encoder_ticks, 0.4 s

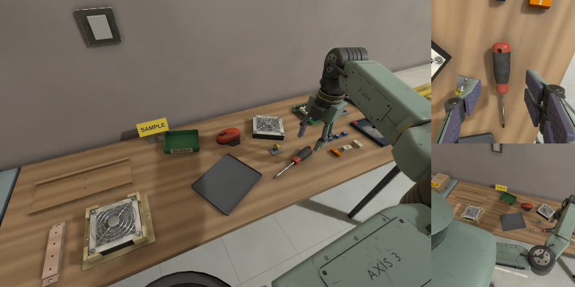R joints 93 104 -90 76 -76 94 57, 578 -483 101, 0 0 -100, -96 -28 0, 57. Torso joints 607. Base. Head -20 44. Camera 233 -28 540, 68 -25 -70, -34 -94 0
3107,3236,1029,2916,1182,3114,2699,57,607,0,0,2048,1820,2549

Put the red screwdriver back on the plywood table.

3101,3254,1042,2898,1196,3136,2692,80,607,0,0,2048,1821,2549
